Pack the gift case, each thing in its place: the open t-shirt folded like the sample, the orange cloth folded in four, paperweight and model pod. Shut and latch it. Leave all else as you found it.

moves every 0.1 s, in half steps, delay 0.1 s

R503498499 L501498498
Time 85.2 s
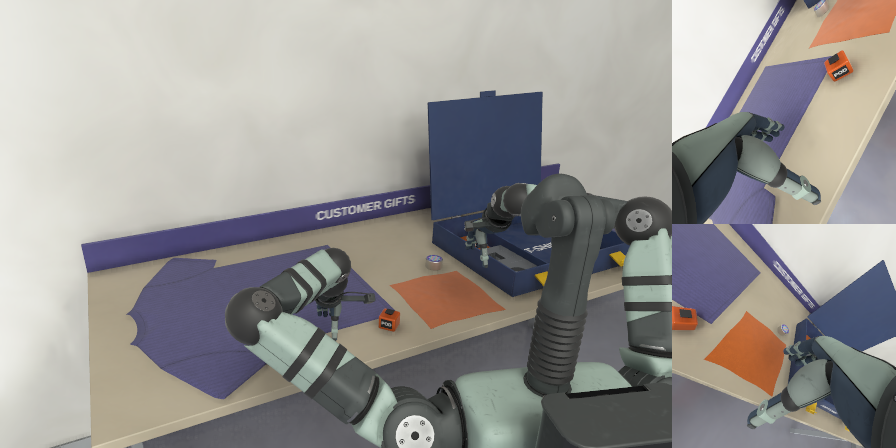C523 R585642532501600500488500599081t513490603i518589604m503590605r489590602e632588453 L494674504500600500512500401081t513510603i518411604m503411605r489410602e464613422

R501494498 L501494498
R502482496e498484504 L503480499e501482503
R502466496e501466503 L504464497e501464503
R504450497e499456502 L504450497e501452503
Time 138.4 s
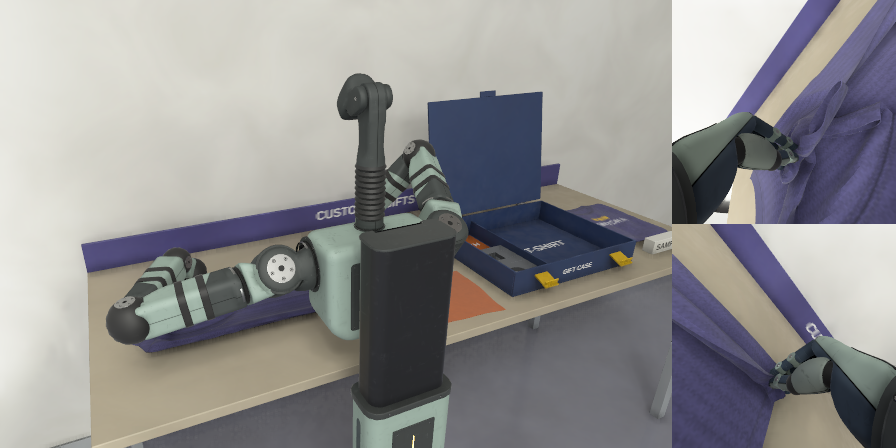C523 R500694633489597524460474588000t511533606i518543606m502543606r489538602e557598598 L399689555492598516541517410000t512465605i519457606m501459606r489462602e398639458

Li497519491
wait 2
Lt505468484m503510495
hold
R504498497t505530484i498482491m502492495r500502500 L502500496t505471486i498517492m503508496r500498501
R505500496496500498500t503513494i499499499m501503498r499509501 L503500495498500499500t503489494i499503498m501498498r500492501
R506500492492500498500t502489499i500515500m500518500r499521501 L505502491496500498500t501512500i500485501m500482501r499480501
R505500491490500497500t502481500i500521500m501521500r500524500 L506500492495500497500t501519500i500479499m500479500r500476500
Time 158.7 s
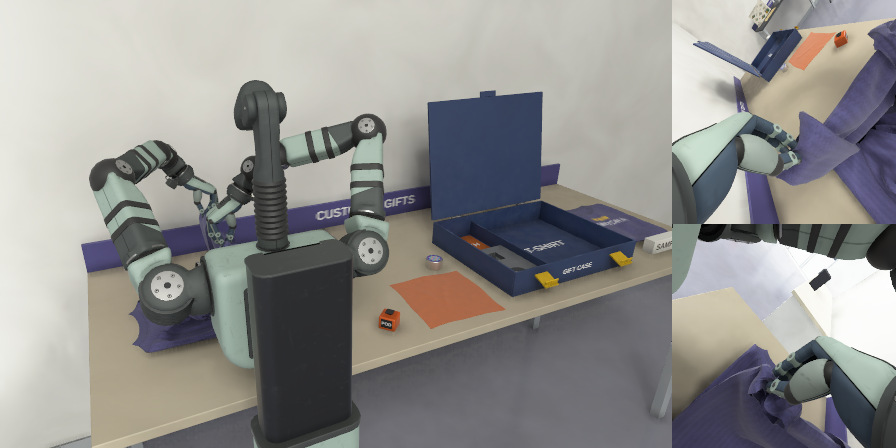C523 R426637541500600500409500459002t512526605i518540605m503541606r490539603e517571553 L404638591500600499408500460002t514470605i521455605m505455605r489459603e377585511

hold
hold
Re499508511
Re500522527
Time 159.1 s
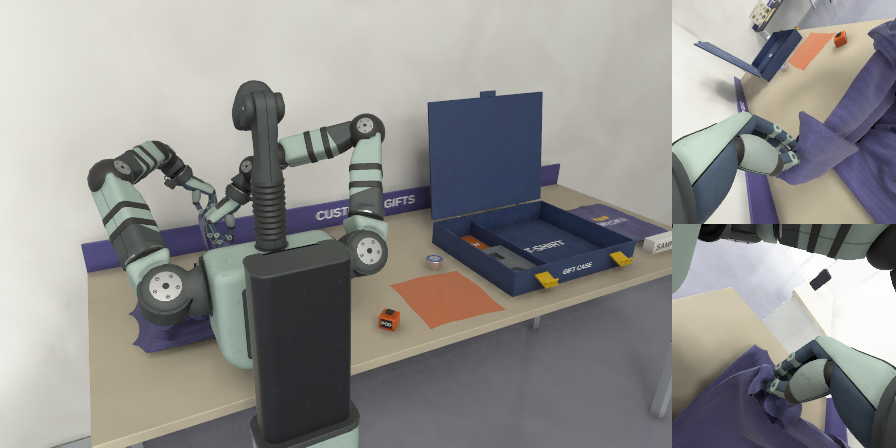C523 R425637541500600500409500459002t512526605i518540605m503541606r490539603e516571553 L404638591500600499408500460002t514470605i521455605m505455605r489459603e377585511

Re499534540
Re497540544
Re494542542
Re493542539
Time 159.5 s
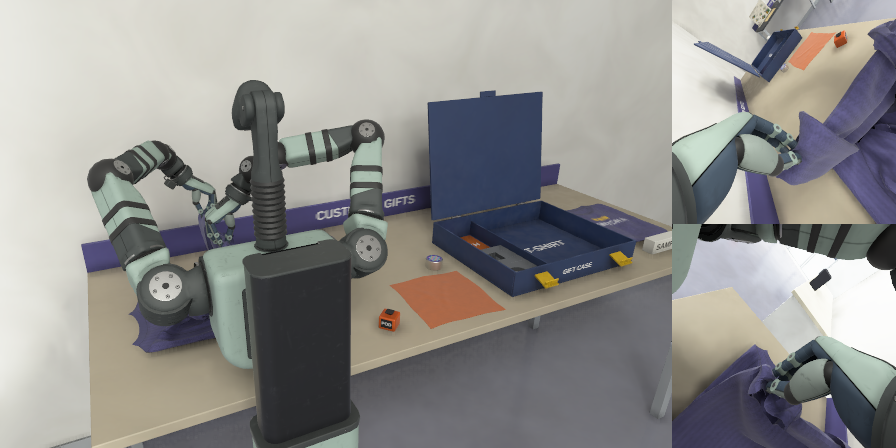C523 R425637541500600500409500459002t512526605i518540605m503541606r490539603e517576560 L403638591500600500408500460002t514470605i521455605m505455605r489459603e377585511

R499500497e488542536 L500498496
R491504495e481528524 L490502493501500498500
R481508490501500498500e470512509 L479508489502500496500
R466516482502500496500e456502502 L465516484503500495500
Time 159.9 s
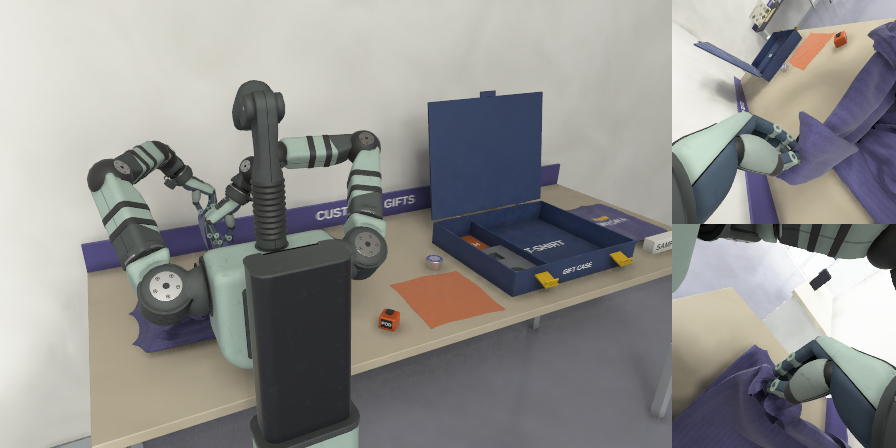C523 R425638541500600500409500459002t512526605i518540605m503541606r490539603e515584567 L403638591500600500408500460002t514470605i521455605m505455605r489459603e376585510

R456522477502500496500 L453522478504500493500
R451528477502500496500 L449526476505500491500
R453532478 L451528477506500489500
R458534480502500496500 L455532479505500491500
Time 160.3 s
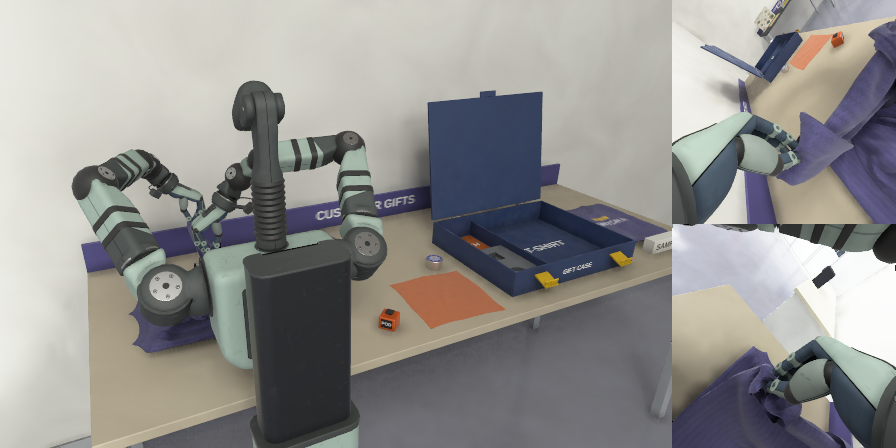C523 R416642537502600501409502459002t512526605i518540605m503541606r490539603e504584566 L394643587505600502409506460002t514470605i521455605m505455605r489459603e369588506

R460534481 L458534480505500491500
R463534481503500499500 L460534481503498490500
R465538481503500499500 L463536481503500490500
R468540483502500496500 L466540482504500493500
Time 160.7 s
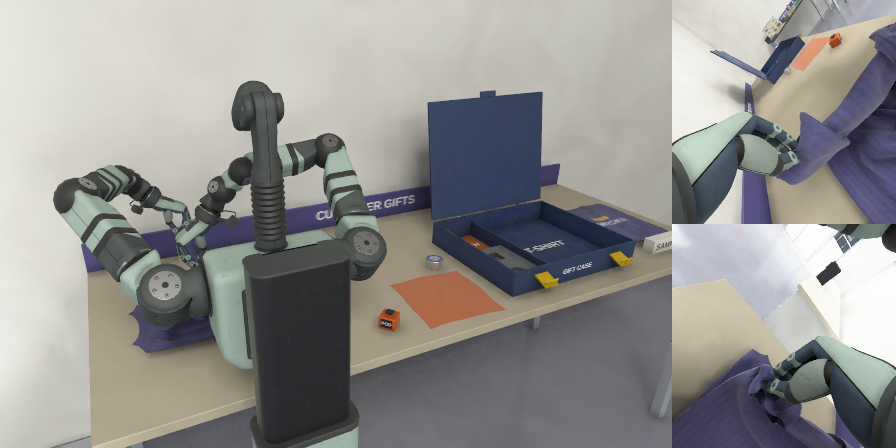C523 R407650534505600502409505459002t512526605i518540605m503541606r490539603e492585565 L385650583512599505410513459002t514469605i521455605m505455605r489459603e361594501

R470544484 L468544483504500493500
R472546485501502498500 L470548484504500493500
R473550483502500496500e451528495 L472550485504500493500
R473550486502500496500e453532496 L473550486504500493500
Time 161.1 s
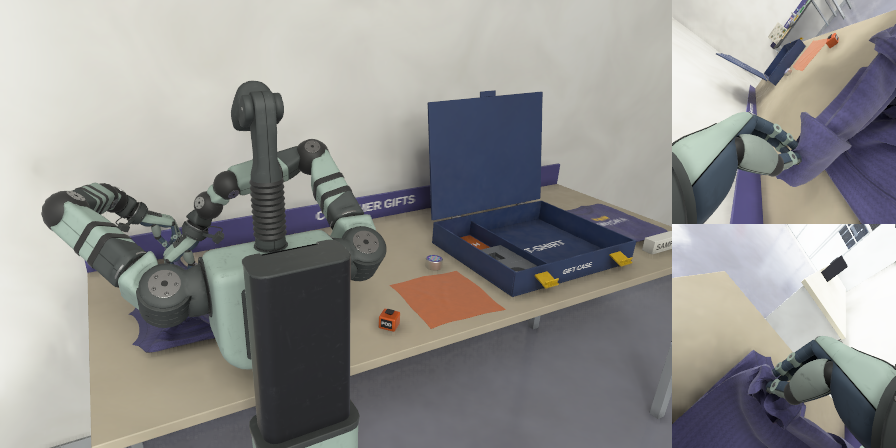C523 R400659530507600503409507459002t512526605i518540605m503541606r490539603e482589563 L378659580518598508410520460002t514469605i521455605m505455605r489459603e355600498

R475552487 L473550486504500493500
R477552488504500497500 L477552488504500493500
R480552487502500496500 L479552489504500493500
R480550487502500496500e459538492 L481550490504500493500
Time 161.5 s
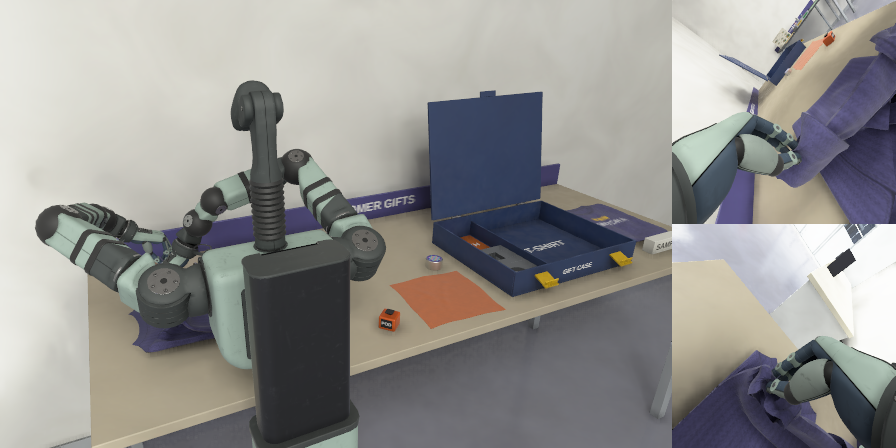C523 R394670528510599504409511459002t512526605i518540605m503541606r490539603e473595561 L372671577523597510412525460002t514469605i521455605m505455606r489459603e352607497

R481552490503500495500e459544492 L481552490504500493500
R482554491503500495500 L482554491504500493500
R485554490503500495500 L482554491504500493500
R487546491 L487544491503500495500
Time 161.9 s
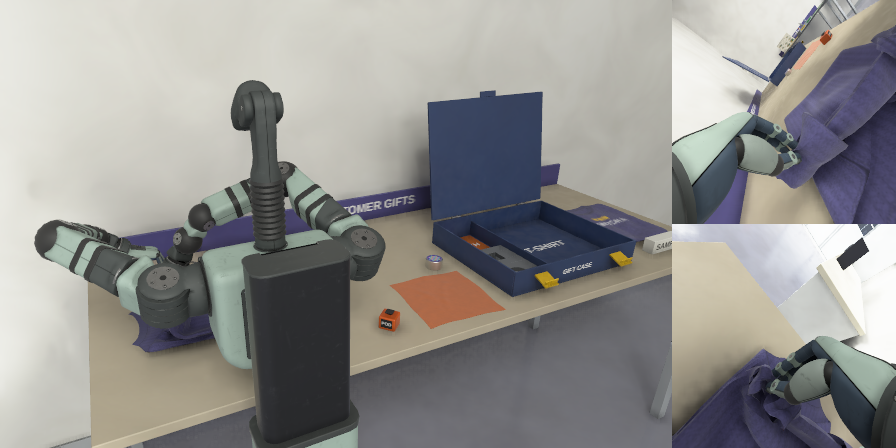C523 R390681526514599506410515459002t512526605i518540605m503540606r490539603e464603559 L368682575528595513413531461002t514469605i521455605m505455606r489459603e349616497

R492534494504500497500 L492534494502500496500
R497518496 L497518496
R501506498
hold
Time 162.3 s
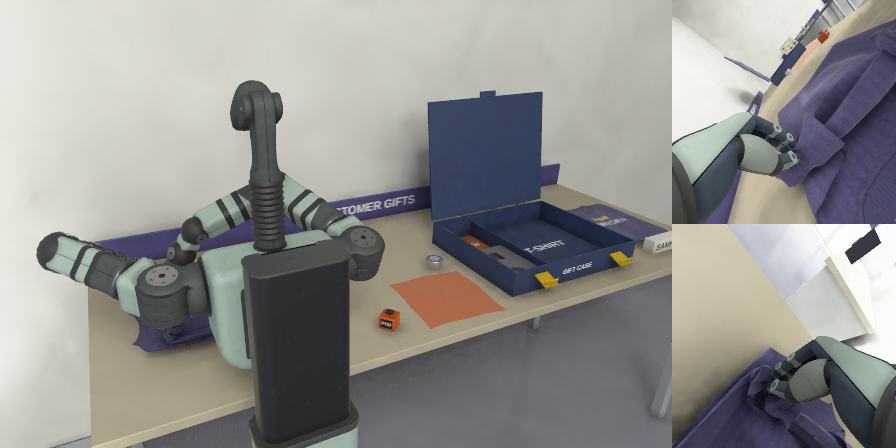C523 R387689525516598508410518459002t512526605i518540605m503540606r490539603e460607556 L365690574531594514414534462002t514469605i521455605m505455606r488459603e349622498

hold
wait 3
R504498500 L504496500
hold
hold
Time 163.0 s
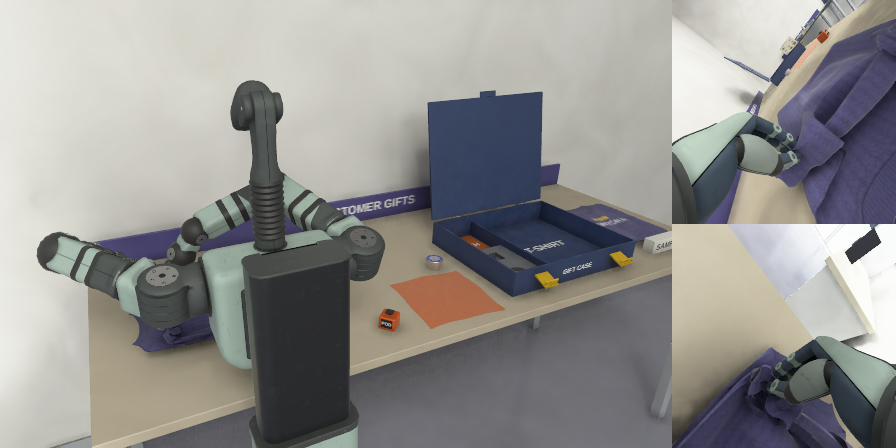C523 R387689525516598508410518459002t512526605i518540605m503540606r490539603e460607556 L365690574531594514414534462002t514469605i521455605m505455606r488459603e349622498

R503498499 L504498497
hold
R501498498499500502500t504530487i498484492m501491495r500501500 Lt502472486i495514493m499508495r501501499
R499500497498502504500t503517494i500497498m500503499r499510501 L499500497497500505500t500487494i496504497m499498498r500493500
R496502495497502505500t501496499i500517502m499521502r498525502 L497502496495500509500t499509500i497487500m498487500r499479501
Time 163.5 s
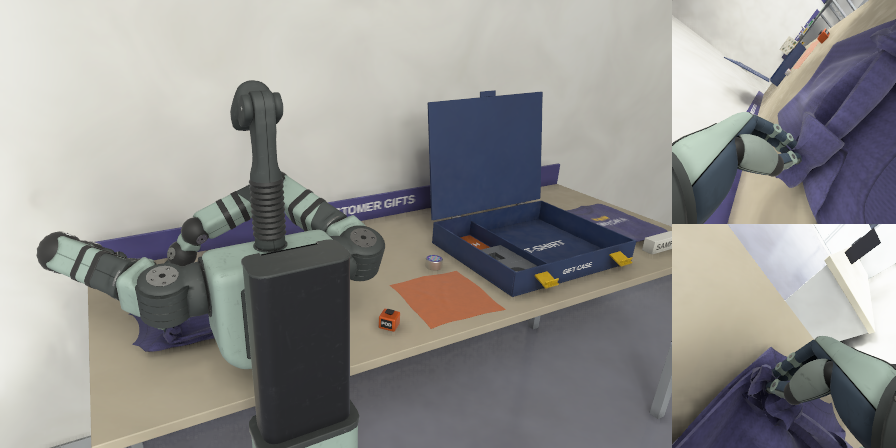C523 R387689525515599508410517459002t512526605i518540605m504541606r490539603e460607556 L365689574531594514414534462002t514469605i521455605m505455606r489458603e349622498

R494502495496500507500t501485499i500528501m499523500r500524501 L496502495494500511500t498521500i498480500m498479500r500475500
R494502495495500509500t501481500i499523499m499519498r501515499 L494502495494500511500t499523500i498481500m499480500r501482499
R496504495496500507500i499515499m500511498r502506498 L496500495496500512500t500516500i499486500m500488500r502491498
R496504495496500507500t500495500i500505499r500505498 L496500495496498512500t500506500i499495500m500496500
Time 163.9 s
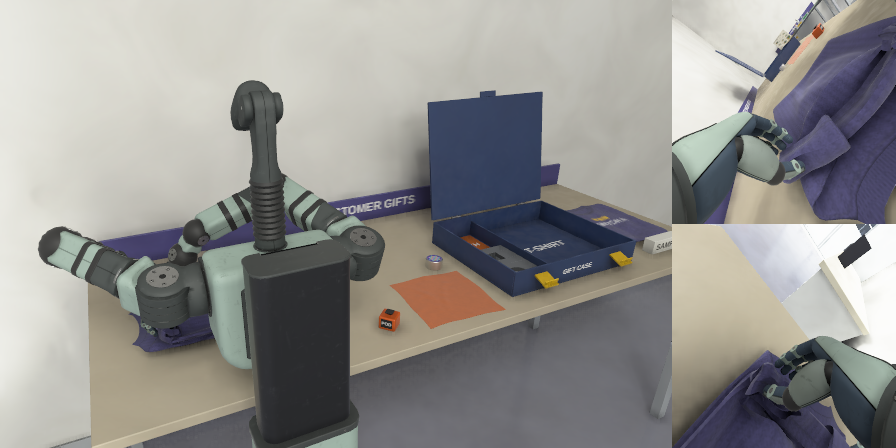C523 R386690524511599505409512460034t513516604i518563606m504562606r489563604e460608558 L363690573525596510412527461035t512484605i518437606m503436605r488435603e350619499

R493502496498500508500 L497500494494498511500t500501500i500499500
R494502495496500507500 L497502494494500511500t500499500m500501500
R494502495496500507500r500501500 L496502495496500512500
R495502497497500505500 L496502495497500510500
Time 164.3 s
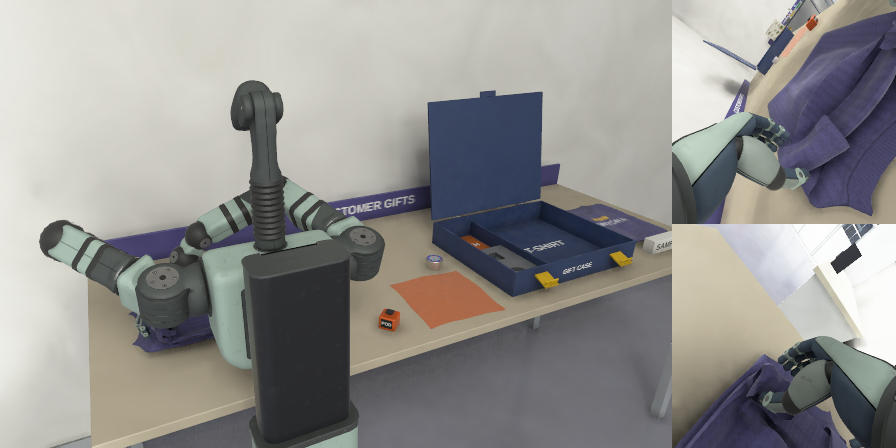C523 R384691523506600502409506459044t513511604i518568605m504567605r489568602e461611559 L362691572517598507411519459045t513490604i517432605m503432605r490432602e351615500

R499500497498500504500
hold
hold
hold
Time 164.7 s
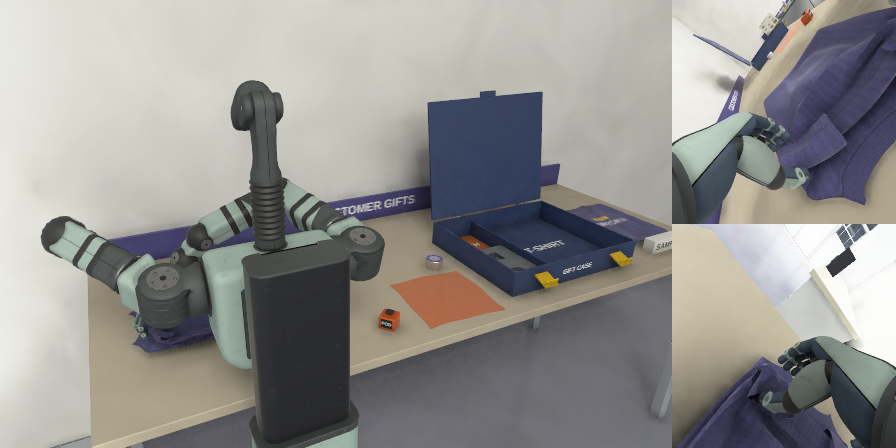C523 R383691523503600501409503459044t513511604i518568605m504567605r489568602e461612560 L361692572513599506410514459044t513489604i517432605m503432605r490432602e351614500

R494500495501500503500 L494500495499500502500
R482502491499500506500 L482502491498500504500
R472502485497500510500 L470502484496500507500
R464502483496500512500 L462504482495500509500
R465502481496500512500 L465502481495500509500
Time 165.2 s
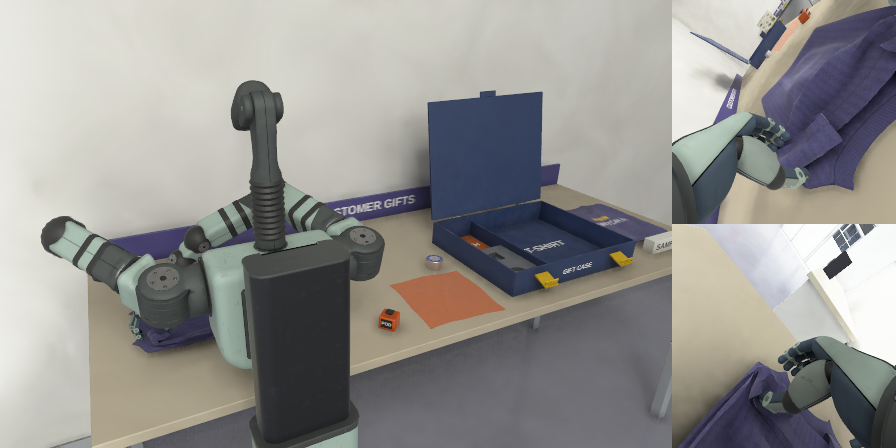C523 R379692521500600500409500459044t513511604i518568605m504567605r489568602e459614558 L357692570511599504410511459044t513489604i517432605m503432605r490432602e351614500

R468502483494500511500 L468502483497500510500
R473500486494500511500 L473498486497500510500
R479498489496500512500 L477498488495500509500
R484492492496502512500 L481492490496500507500
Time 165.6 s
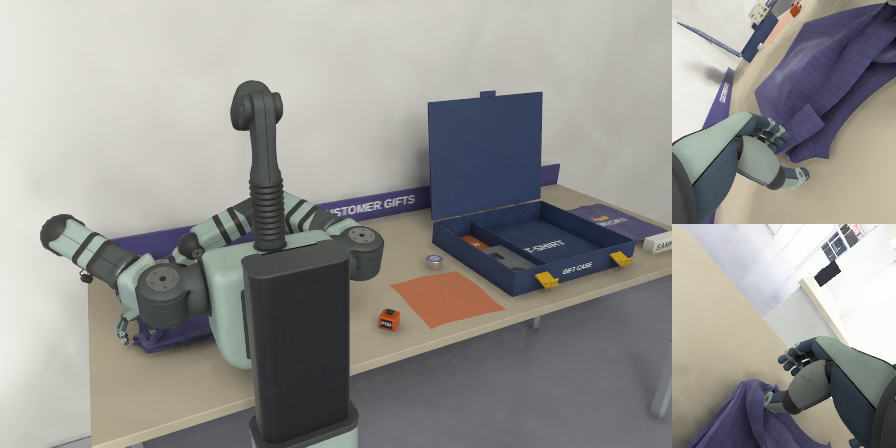C523 R371692517492600496409491459044t513511604i518568605m504567605r489568602e456618556 L349693567504600502409504459044t513489604i517432605m503432605r490432602e352612500

R486486493496502512500 L484486492499500506500
R490472493496500512500e505506507 L489472492
R494462495497500510500e509498509 L493460492
R499460497497502505500 L497456496
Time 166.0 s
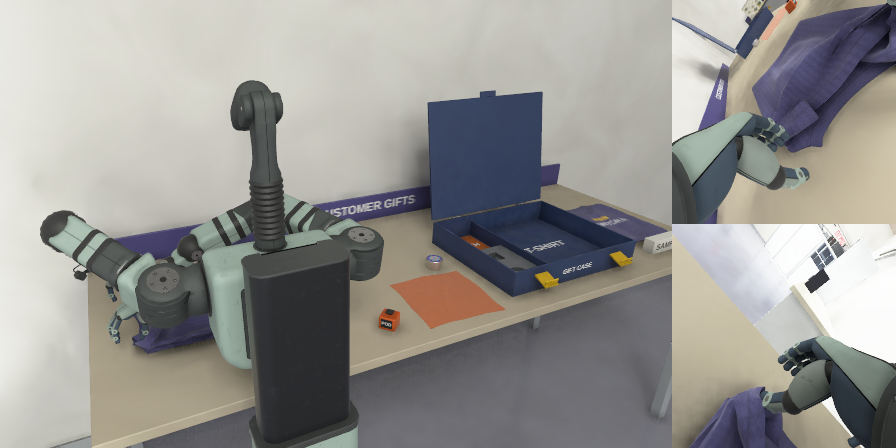C523 R367689516484599494410483460044t513511604i518568605m504567605r489568602e456619557 L345690565500600500409500459044t513489604i517432605m503432605r490432602e352610500

R504462497499504502500 L504462497
R508466502501508498500 L509466500
R512468504501510494500 L514466503
R520470506502510492500 L520468506
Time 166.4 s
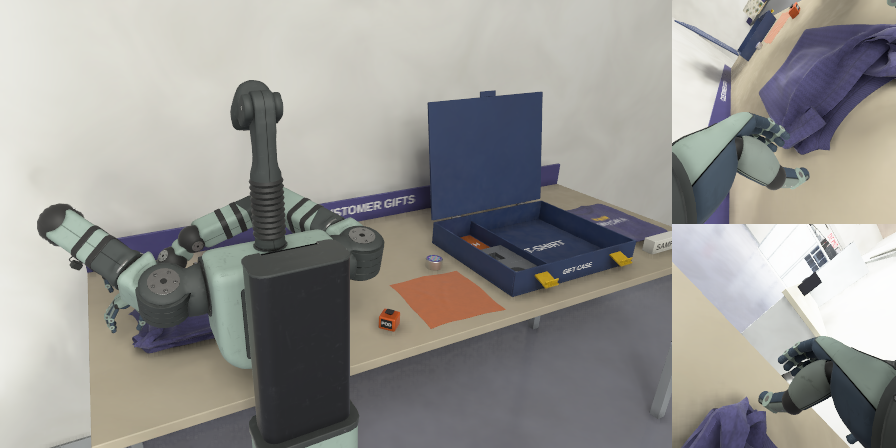C523 R367682516482598493409481463044t513511604i518568605m504567605r489568602e458615558 L345683565500600500409500459044t513489604i517432605m503432605r490432602e353605498

R523470508501508494500 L523468508
R528472510503508495500 L527470509
R534474513503508495500 L532472512
R539474516503510495500 L538474513
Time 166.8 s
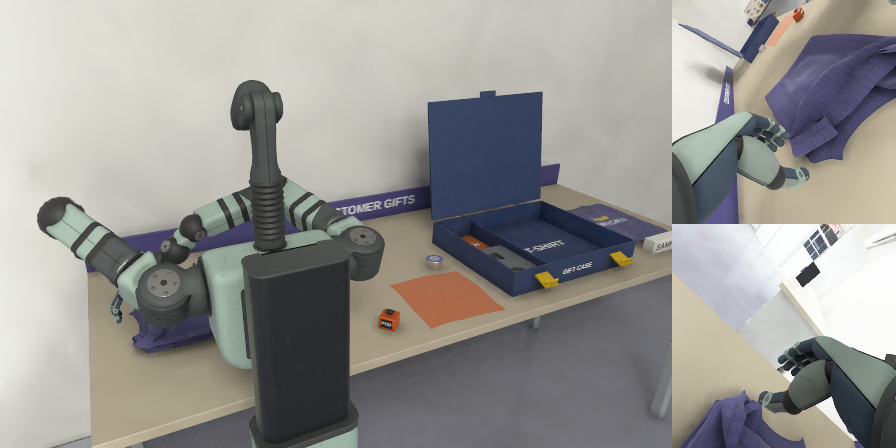C523 R372676517487599496406486469044t513511604i518568605m504567605r489568602e461609558 L349676567500600500409500459044t513489604i517432605m503432605r490432602e354601498

R544478516501508494500 L542474515
R538482513501506494500 L538480513e507496508
R530486511502506496500 L529486509e504502509
R517492507 L516492504e501506507
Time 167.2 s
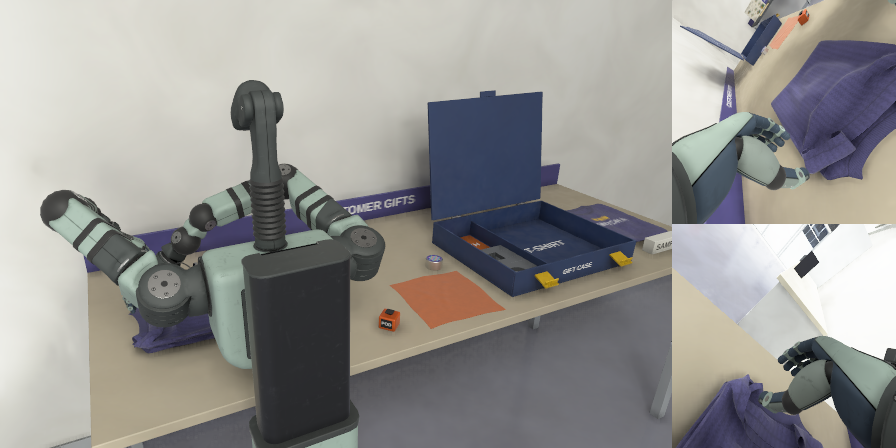C523 R380672521490600498404490474044t513511604i518568605m504567605r489568602e466603561 L356672570500600500409500459044t513489604i517432605m503432605r490432602e356598498

L506496501500500500500
hold
hold
R521500507t500501500i500499500m500499500r500499500 L523498508t500499500r500501500
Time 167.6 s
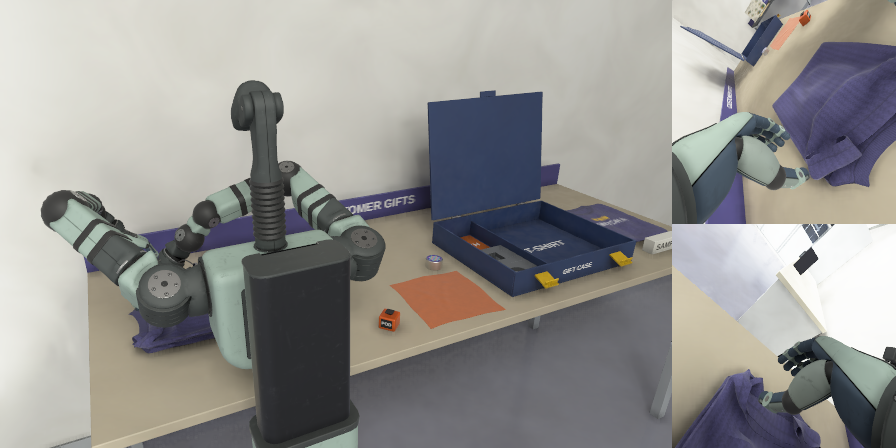C523 R381671522491600499403491476044t513511604i518568605m504567605r489568602e467602561 L358671571500600500409500459044t513489604i517432605m503432605r490432602e356598498

R544500516499502497500e530502525 L545498517i500501500m500501500
R568498526499504497500e549500535 L569498527
R582500534500506496500i500499500 L583500535
R585500536500506496500 L590502536499502502500
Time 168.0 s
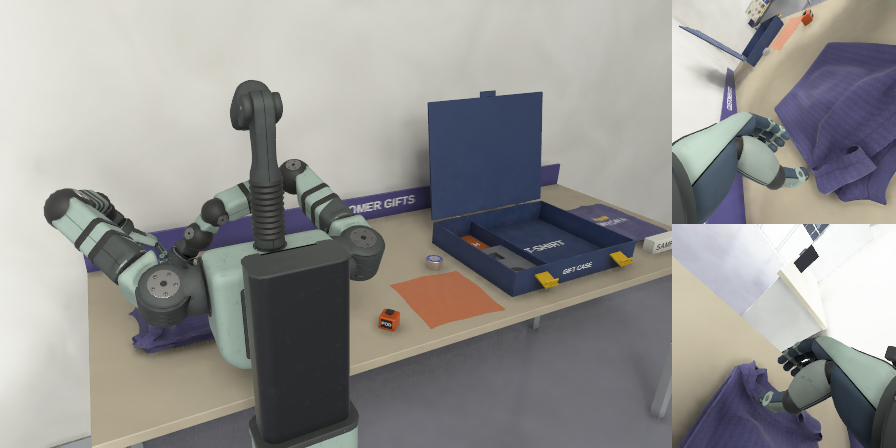C523 R389671525492600498403492477043t513512604i518567605m504566605r489567602e474602566 L366671574500600500409500459043t513489604i517433605m503433605r490433602e358598501

R583502535500506496500 L588502535
R581504531500506496500 L583502535
R579504530500506496500e570502525 L580504533
R576506531500506496500 L578506532
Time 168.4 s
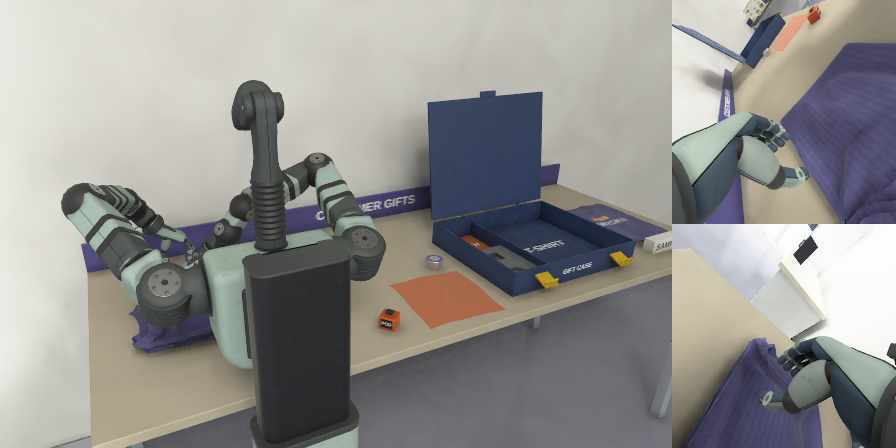C523 R406672533495600499402495482042t513512604i518567605m504566605r489567602e488599572 L384671582500600499409499460043t513489604i517433605m503433605r490433602e363597508

R574506532500506496500 L576506531
R572508531500506496500 L575506530
R571508528500506496500 L571506528
R568510526502504496500 L568510526
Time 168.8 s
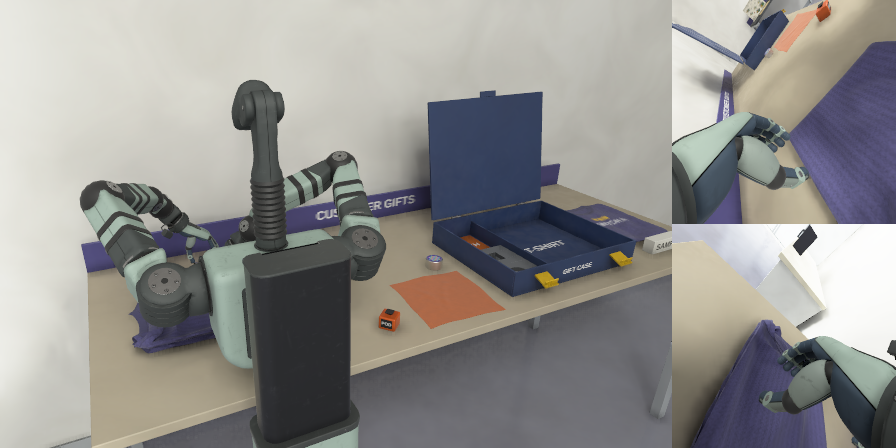C523 R421673540498600499401498486042t513512604i518567605m504566605r489567602e503600576 L399673589500600499409500460043t513489604i517433605m503433605r490433602e369599515

R566514525502504496500e569518507 L563514526
R563532526502506496500e565534509 L559530524
R559548524499506497500 L556546522
R544548519500504500500 L545548517
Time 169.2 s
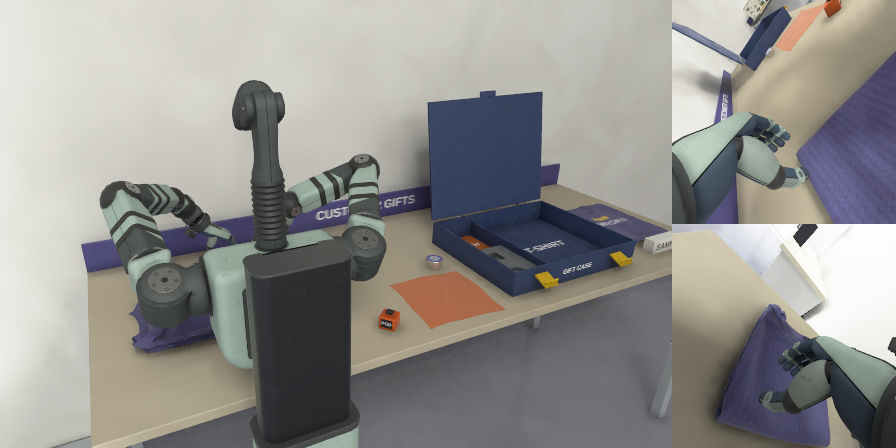C523 R435677546500600500400500490042t513512604i518567605m504566605r489567602e518603577 L413677595500600499409500459043t513489604i517433605m503433605r490433602e377602522

R532538512500504500500 L530538511
R516520504 L514520503
R505506498 L503506499
hold
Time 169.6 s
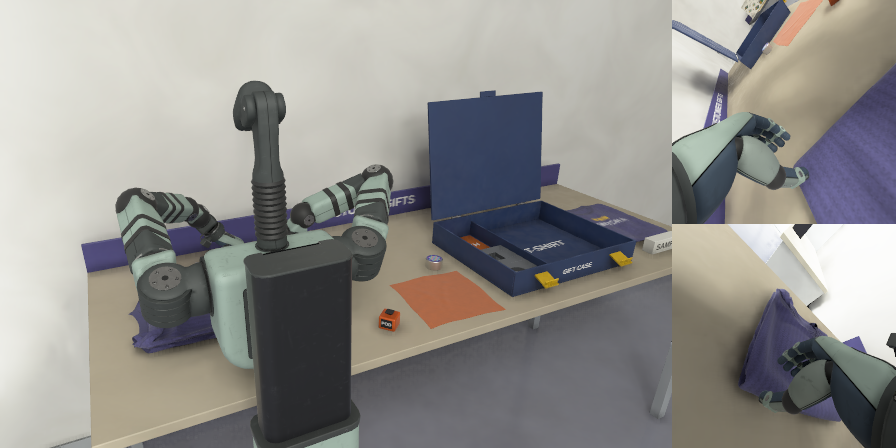C523 R443685549500600499400500493042t513512604i518567605m504566605r489567602e525610578 L420685599500600499409500460043t513489604i517433605m503433605r490433602e381608527

hold
hold
hold
R496498498 L497500496
hold
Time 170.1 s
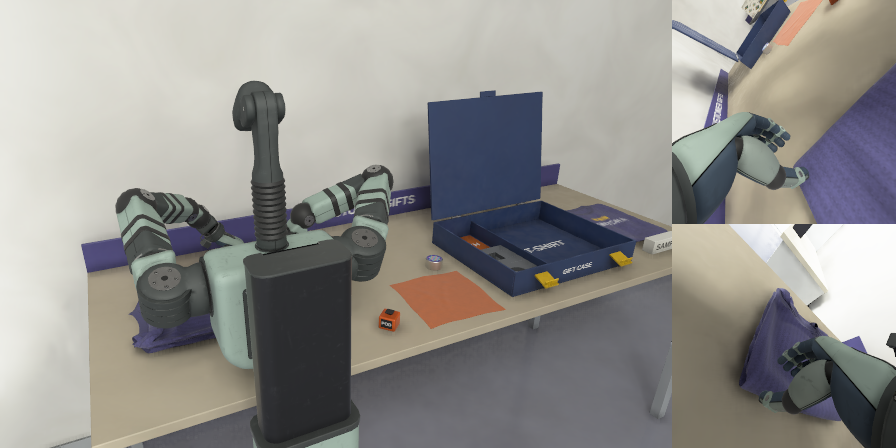C523 R443685549500600499400500493042t513512604i518567605m504566605r489567602e526610578 L420685599500600500409500459043t513489604i517433605m503433605r490433602e381608527

R496498498
L499498497
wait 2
R499506497 L499506497
R499514497 L499514497
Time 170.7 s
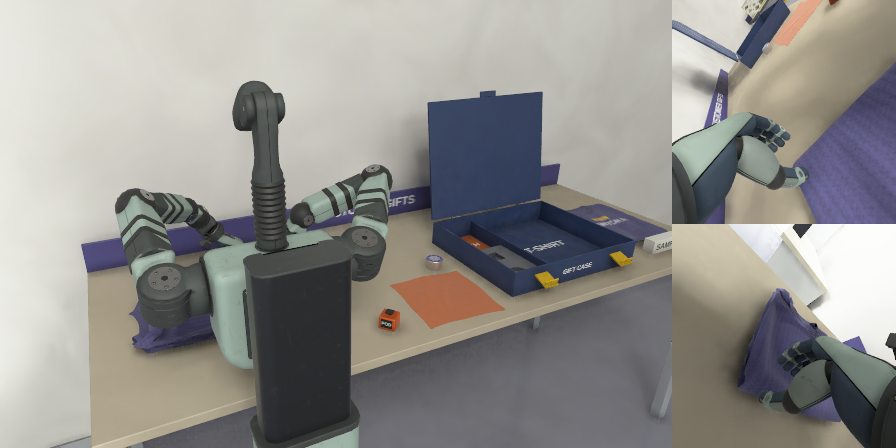C523 R442685549500600499400500493042t513512604i518567605m504566605r489567602e525610578 L419685599500600500409500459043t513489604i517433605m503433605r490433602e381608527

R499524497 L496524498
R498530499 L496532498
R498534499502500501500 L496534498502500501500
R498532499 L498532499
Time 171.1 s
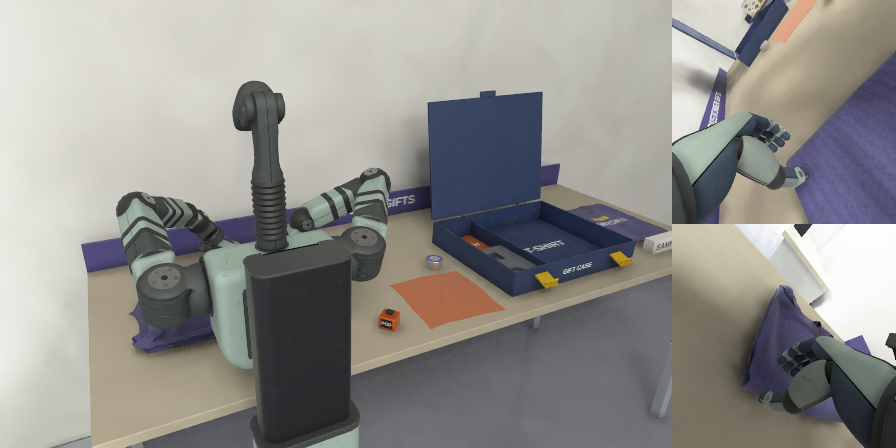C523 R442690549500600499400500492042t513512604i518567605m504566605r489567602e524613579 L419690598500600499409500459043t513489604i517433605m503433605r490433602e381611528

R498526499 L499526497
R499518497 L499520497
R499510497501500498500 L499510497
L499502497501498498500
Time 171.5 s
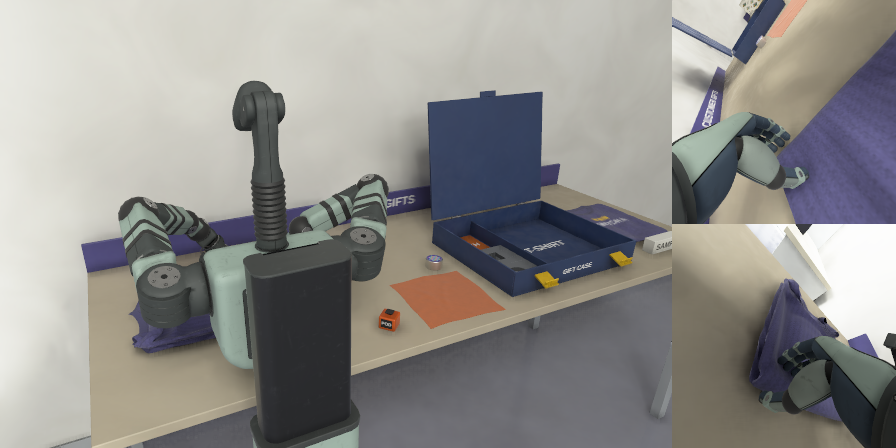C523 R441695549500600500400500492042t513512604i518567605m504566605r489567602e523617580 L418696599499600500409500459043t513489604i517433605m503433605r490433602e381614529

hold
L499498497500500500500
hold
hold
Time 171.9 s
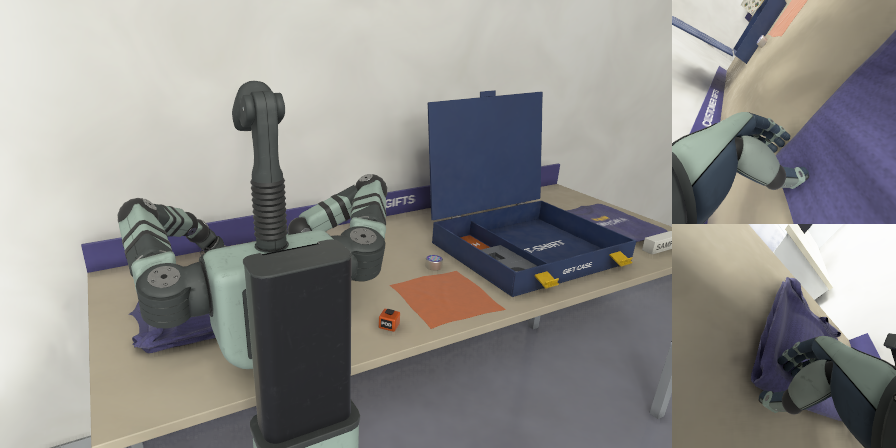C523 R441696549500600500400500492042t513512604i518567605m504566605r489567602e522617581 L418696599500600500409500459043t513488604i517433605m503433605r490433602e381614529

R501500498
R501502498 L502502496
R501504498 L502504496
R499504497 L499506497
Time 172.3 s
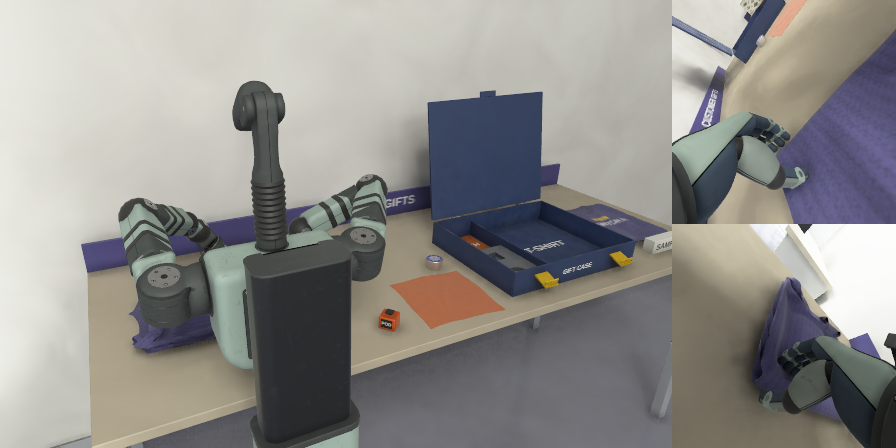C523 R441696549500600500400500492042t513512604i518567605m504566605r489567602e522618581 L418696599500600500409500459043t513488604i517433605m503433605r490433602e381615529

R499506497 L498506499
R499506497 L499506497
R501506498 L501506498
R501506498m500501500 L499506497
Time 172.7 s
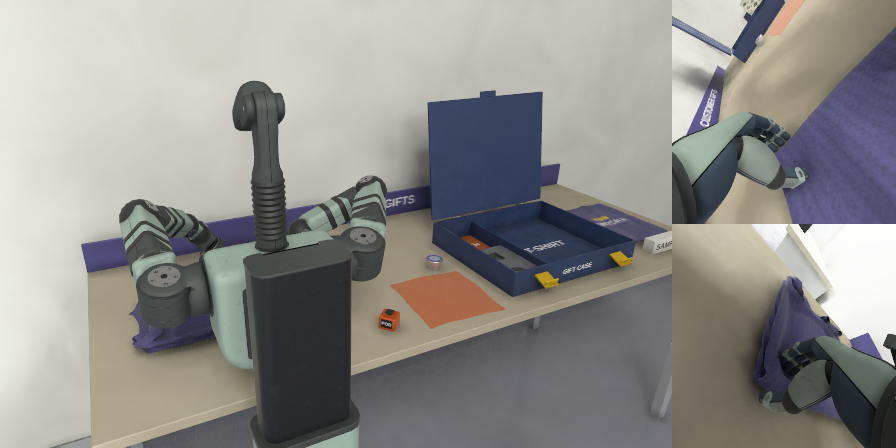C523 R441697549500600500400500492042t513512604i518566605m504566605r489567602e522619581 L418698599500600500409500459043t513488604i517433605m503433605r490433602e381615529

hold
L499504497t500499500
hold
R501504498 L499504497
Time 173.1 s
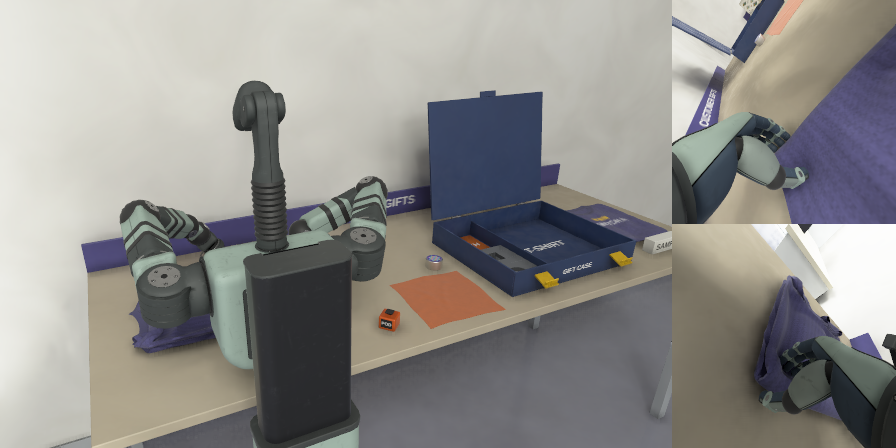C523 R441698549500600500400500492042t513512604i518566605m504566605r489567602e522619581 L418698599500600500409500459042t512488604i517433605m503433605r490433602e381616529

R501506498 L499504497
hold
R501504498m499502501
Lt501499501
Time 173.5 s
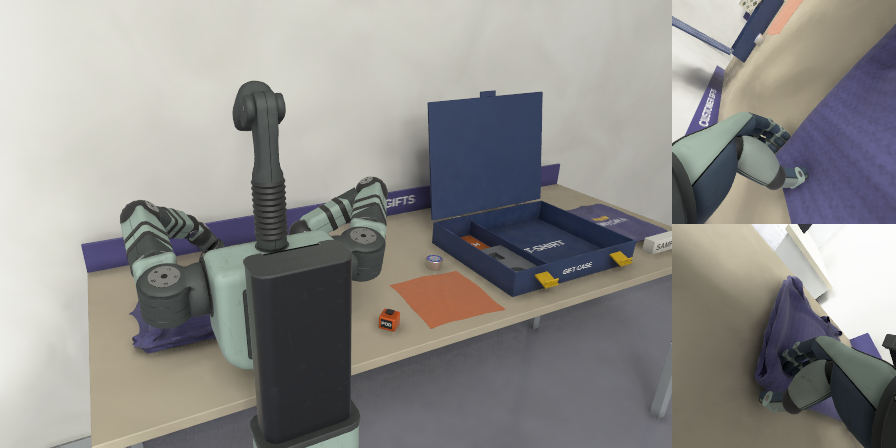C523 R441698549499600500400500492042t513512604i518566605m503566605r489567602e522619581 L418699599499600500409500459042t512488605i517433605m503433605r490433602e381616529

hold
Ri500499501m500500501r500499500 Li500501500m500501500r500501500
R499504497t500504500i500496500m500496500r500496500 Lt500496500i500505500m500505500r500504500
R496504498t500505500i500495500m500495500r500495500 L496506495t500495500m500505500r500505500
R494504499i500494500m500495500r500495500 L494506495i500505500m500505500r500505500
R494504499t500504500i500495500m500495500r500495500 L494504495t500495500i500505500m500505500r500505500
R495506497t500504500i500495500m500496500r500495500 L496504495t500495500i500505500m500505500r500505500
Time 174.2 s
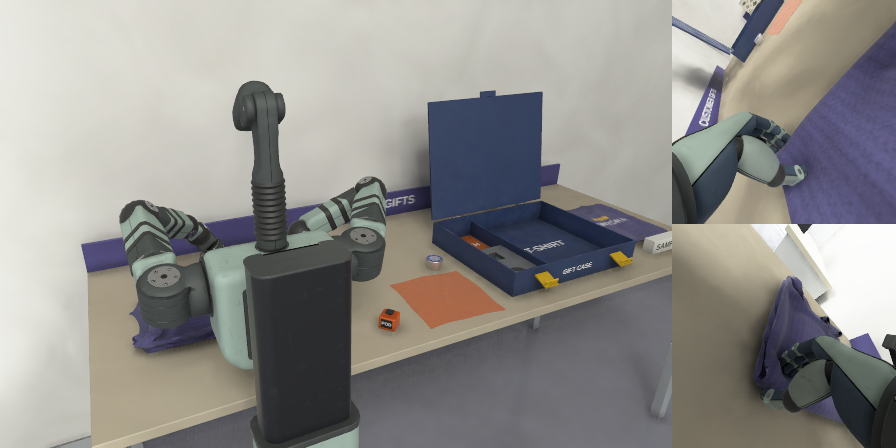C523 R440698549499600500400499492034t513516604i518562605m503562605r489562602e521619581 L418699598499600500409499459035t512485605i517438605m503438605r490437602e381616529

R495506497i500495500m500496500r500495500 L496506495t500495500i500506500m500505500r500505500
R495504497t500503500i500495500m500496500r500495500 L494506495t500494500i500506500m500506500r500505500
R494504499t500504500i500495500m500496501r500495500 L494506495t500493500i500506500m500506500r500505500
R494506499i500495500m500496501r500495500 L494506495t500493499i500507499m500506499r500505500
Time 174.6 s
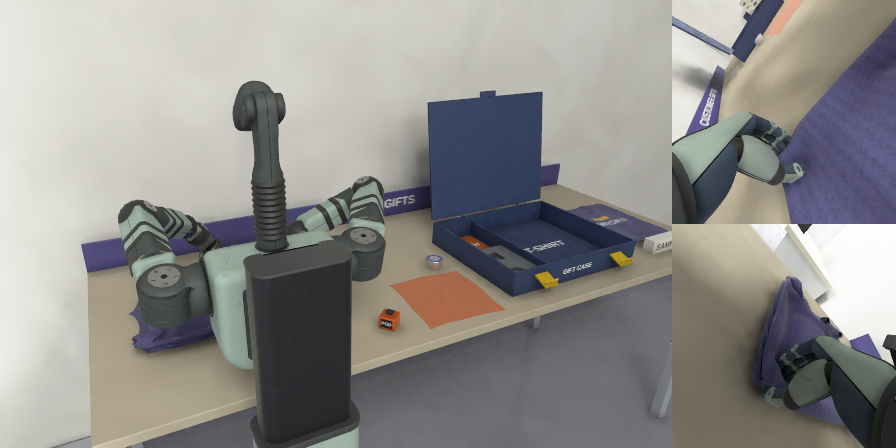C523 R439698549499600500400500492026t513518604i518556605m503556605r489557602e519619581 L417698598499600500409500459027t512482605i517443606m504443606r490443602e380616529

R494506499t500504500i500495500m500496500r500495500 L494508495t500492499i500507499m500506499r500505500
R495504497t500504500i500495500m500496500r500495500 L493508496t500492499i500507500m500505500r500505500
R495504497t500505500i500495500m500496500r500495500 L493506496t500496499i500505500m500505500r500505500
R494506499t500505500i500495500m500496501r500495500 L494506495t500499500i500506500m500505500r500505500
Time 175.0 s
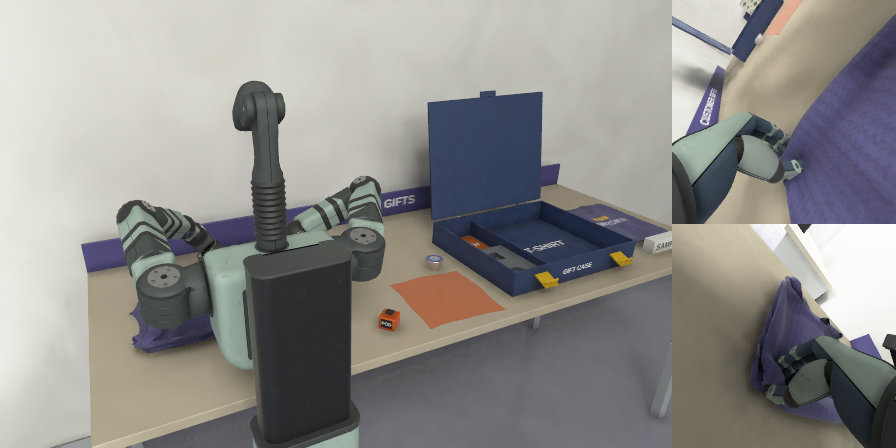C523 R437698549500600500400500493017t513521604i518551605m503551605r489551602e517619581 L416698598500600500409500459016t512478605i517449606m503449605r490449602e380616528

R494506499t500506500i500495500m500496501r500495500 L494506495i500508499m500506499r500505500
R495504497t500507500i500495500m500496501r500495500 L492506494i500508499m500506499r500506500
R495504497t500508499i500495499m500495500r500494500 L492506494i500508498m500506499r500506500
R495506497t501504499i500494499m500495500r500494500 L492506494t500498499i500508498m500506499r500506499
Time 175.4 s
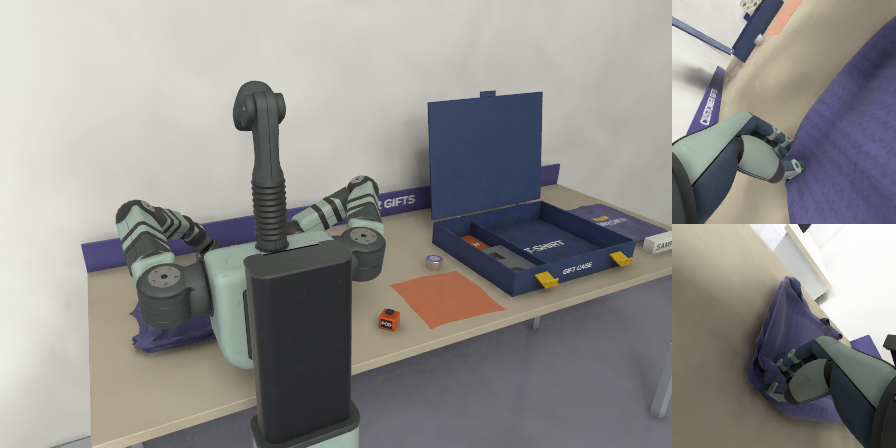C523 R436698549500600500400500492010t512523605i518545606m503546605r489545602e516619581 L415698597500600500409500459013t513479605i518454606m503453606r490455603e379615528

Rm500495500r500495500 Li500503499m500506499r500506499
R499504497i500495499m500495500 Lm500506499r500504499
Rt502515497m500498499 Lt501485497i499507497m500503498
Rt503527492i498490496m501495497 L496506498t502474493i499512495m501505496
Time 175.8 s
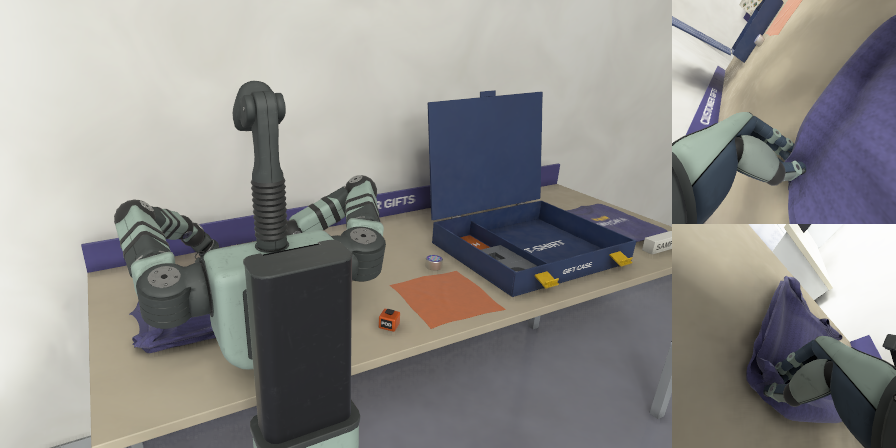C523 R435698549500600501400500492007t512521605i518541605m503541606r489539603e515618581 L415698597500600500409500459011t513482605i518458606m503458606r489461602e379615528

Rt505537485i497484492m501492495 Lt503465487i498517492m501508495
Rt505535484i498483491 L497506496t503467486m501509495
Rt505535484m501491495
Ri498482491 Lt503468486i497516491
